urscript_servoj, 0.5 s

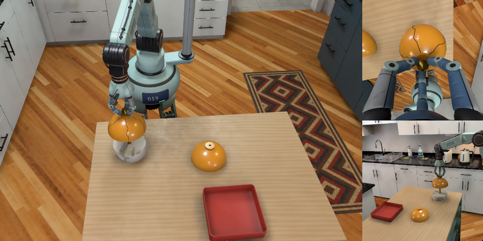R joints 23 15 88 4 69 119, 459 -187 238, 2 0 -100, -80 -60 -1, 22, tips 0 -19 147, 16 10 146, -17 9 146. Torso joints 278. Base. Camera 1434 -214 1115, -69 18 -70, 24 97 1
servoj([0.3985, 0.2627, 1.5406, 0.0612, 1.1960, 2.0809])
rq_move(216)
set_thumb([0.000, -0.019, 0.147])
set_index([0.016, 0.010, 0.146])
set_middle([-0.017, 0.009, 0.146])
set_torso([0.278])
set_base([0.000, 0.000, 0.0000])

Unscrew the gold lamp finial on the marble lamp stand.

servoj([0.3984, 0.2635, 1.5368, 0.0611, 1.2015, 0.9753])
rq_move(243)
set_thumb([0.000, -0.005, 0.141])
set_index([0.002, 0.000, 0.137])
set_middle([-0.001, 0.001, 0.138])
